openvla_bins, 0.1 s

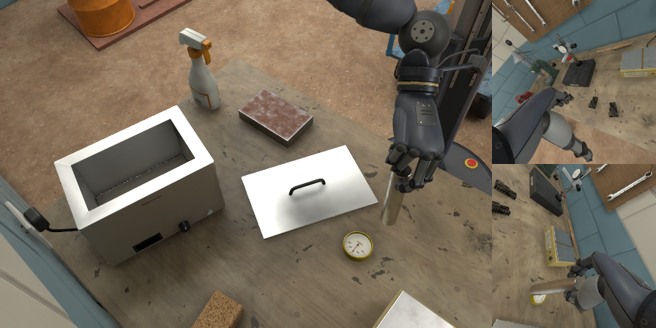R 256 19 709, -20 70 69, 13 71 -69, 22, tips 16 27 124, 25 64 125, 7 64 125, -10 42 56, -22 42 51. L 605 -38 559, 9 58 81, -5 -81 58, 96, tips 15 12 123, 21 -106 124, 4 -106 125, -13 -107 122, -28 -104 102. Camera 827, -9 -58 -81

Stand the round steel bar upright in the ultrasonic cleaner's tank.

114 121 121 129 130 130 19 128 128 128 128 128 128 128 128 128 128 128 128 128 128 128 128 128 128 128 128 128 255 128 128 128 128 128 128 128 128 128 128 128 128 128 128 128
